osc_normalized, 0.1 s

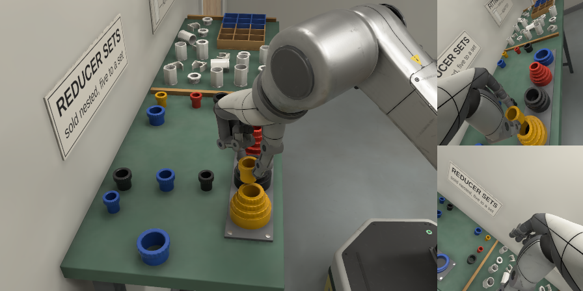R 557 -44 315, 0 0 -100, 100 0 0, 104, tips 9 -10 133, 25 112 135, 7 113 135, -11 113 131. L 596 300 103, 1 0 -100, -57 82 0, 13, tips 15 -31 133, 17 -72 135, 7 -48 68, -11 -47 60. Camera 631 741 469, 2 -79 -61, -100 -2 0

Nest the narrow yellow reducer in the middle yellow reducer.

[0.000, 0.000, 0.000, 0.000, 0.000, 0.000, -1.00, 0.000, 0.000, 0.000, 0.000, 0.000, 0.000, 0.000, 0.000, 0.000, 0.000, 0.000, 0.000, 0.000, 0.012, -0.006, 0.000, 0.000, 0.000, 1.00, 0.006, 0.001, 0.001, 0.000, 0.000, 0.000, 0.000, 0.000, 0.000, 0.000, 0.000, 0.000]
